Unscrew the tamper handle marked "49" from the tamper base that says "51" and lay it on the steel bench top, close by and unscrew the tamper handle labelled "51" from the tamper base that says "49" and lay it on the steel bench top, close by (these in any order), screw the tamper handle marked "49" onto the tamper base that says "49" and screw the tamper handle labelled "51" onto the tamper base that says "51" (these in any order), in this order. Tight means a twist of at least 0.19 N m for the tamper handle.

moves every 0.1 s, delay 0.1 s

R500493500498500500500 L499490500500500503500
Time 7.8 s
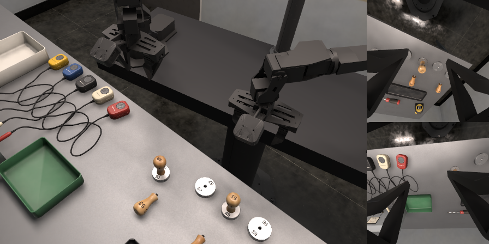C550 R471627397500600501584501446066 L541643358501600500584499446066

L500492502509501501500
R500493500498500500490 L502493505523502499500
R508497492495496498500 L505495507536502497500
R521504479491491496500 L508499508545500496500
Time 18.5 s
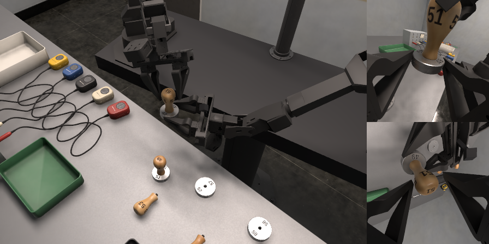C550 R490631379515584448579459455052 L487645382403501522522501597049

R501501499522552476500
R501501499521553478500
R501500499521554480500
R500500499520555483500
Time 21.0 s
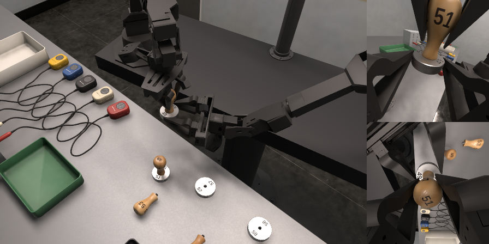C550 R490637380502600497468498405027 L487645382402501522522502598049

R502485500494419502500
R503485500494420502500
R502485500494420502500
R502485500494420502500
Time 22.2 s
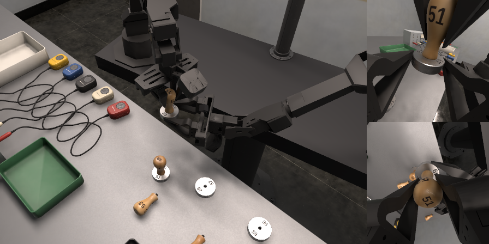C550 R490637380502600497562501579027 L487645382402501522522502598049

R502486499494420503500
R502485499494420502500
R502485499494420502500
R502485499493420502500
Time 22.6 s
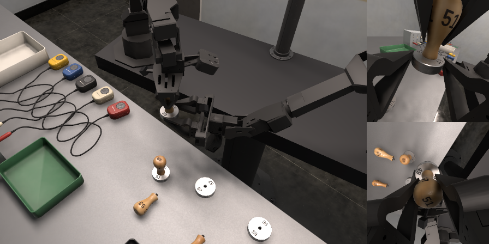C550 R490637380502600497477503597027 L487645382402501522522502598049

R502485499493421502500
R502485499493421502500
R502485499494421502500
R502485500494424502500
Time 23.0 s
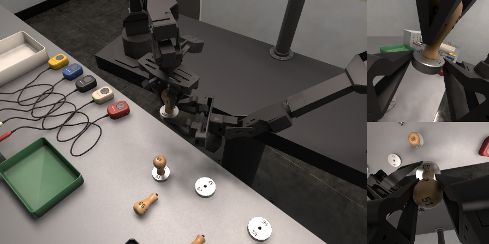C550 R490637380502600497410503544027 L487645382402501522522502598049

R502485500494445501500
R502485500495469500500
hold
hold
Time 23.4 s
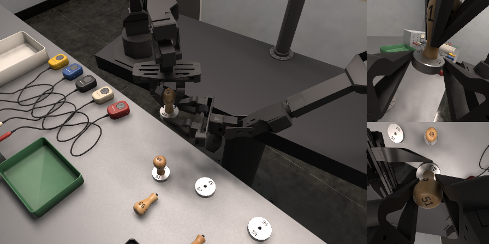C550 R490637380502600496400502498027 L487645382402501522522502598049

R502485500496499498511
hold
hold
R501485500496499499500
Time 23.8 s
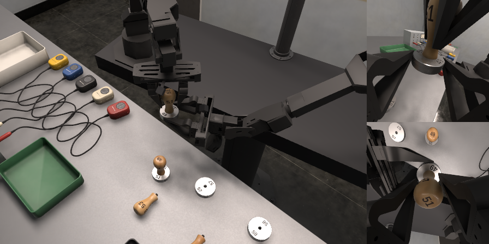C550 R490637380503600496400503497038 L487645382402501522522502598049

R501485500496503499500
R500486500497524498500
R499486500497549497500
R499485500498568495500
R499484501498576495500
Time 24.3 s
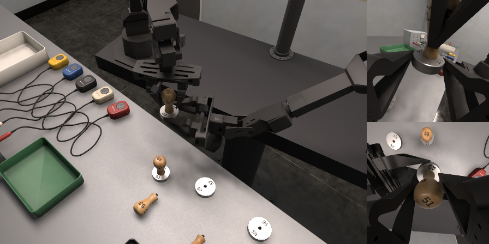C550 R490637379502600496407504537038 L487645382402501522522502598049

R499483501498579494500
R499482502498579494500
R499482502498580494500
R499481502498580494500
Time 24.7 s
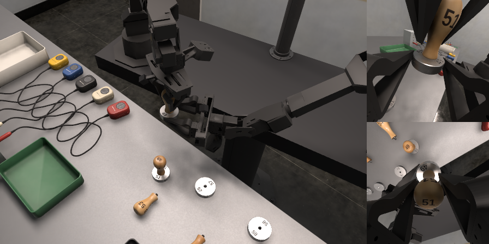C550 R490637379502600496470504595038 L487645382402501522522502598049

R499480502498580494500
R499480502498579494500
R499481502498579494500
R499481502498579494500
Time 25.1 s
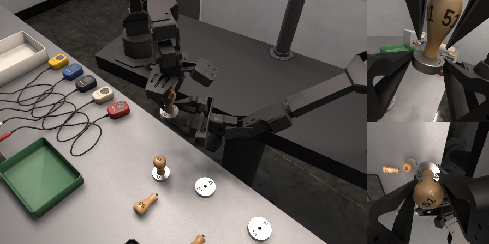C550 R490637379502600496556502583038 L487645382402501522522502598049

R499481502498580494500
R499481501498580494500
R499481501498580494500
R499481501498579494500
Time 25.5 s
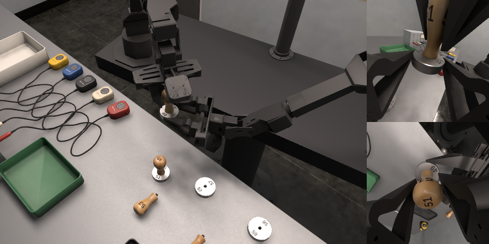C550 R490637379502600496598499519038 L487645382402501522522502598049

R500482501498579494500
R500482500498579494500
R500481500498579494500
R500481501498579494500
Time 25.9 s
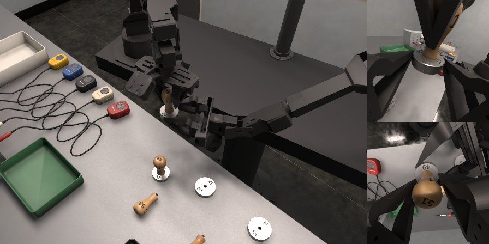C550 R490637379502600496576496436038 L487645382402501522522502598049

R500481501498579493500
R500481501498579493500
R500481501498579494500
R500481501498579494500
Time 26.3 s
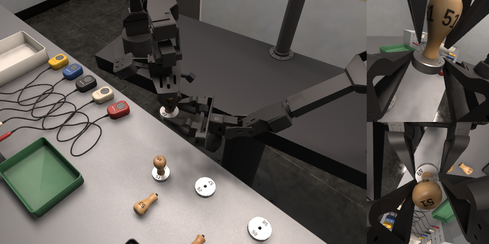C550 R490637380503600496487496401038 L487645382402501522522502598049

R499480501498579494500
R499480501497575494500
R499480501497555496500
R499480501496531497500
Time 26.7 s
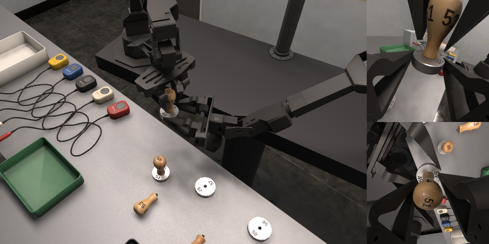C550 R490637379503600496418500442038 L487645382402501522522502598049

hold
hold
R500480502495501499463
hold
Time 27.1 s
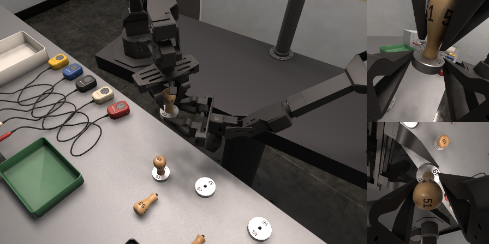C550 R490637379502600496413500451029 L487645382402501522522502598049

hold
hold
R499479501494487499500
R499478501493463500500
R499477501492440501500
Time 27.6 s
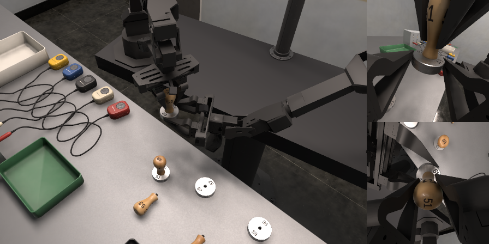C550 R490637379502600496414500449026 L487645382402501522522501598049

R499477501491427502500
R498476500491422502500
R498477500490421503500
R498477500490421503500
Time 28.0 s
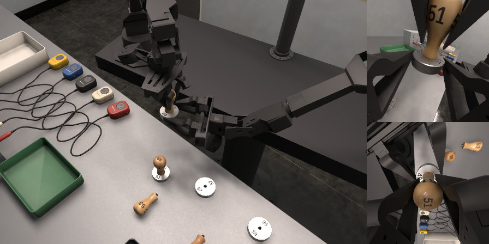C550 R490637380504600496480497402026 L487645382402501522522502598049

R498477500490421503500
R498477500490421503500
R497478500490420504500
R497477501490420504500
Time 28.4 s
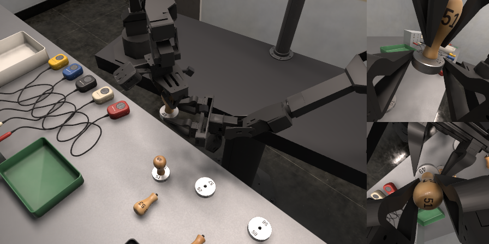C550 R490637380505600496564494423026 L487645381402501522522502598049

R497477501490420504500
R498476501490421504500
R498476501490421504500
R498476501490422504500
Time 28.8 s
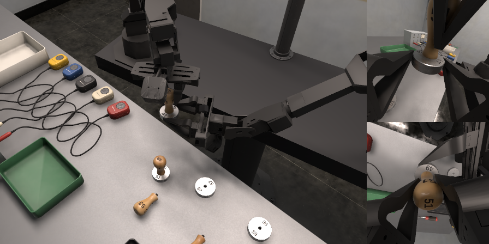C550 R490637379505600496600495492026 L487645381402501522522501598049

R498477501490422504500
R498477501490422504500
R498477501490421504500
R498477501490421504500
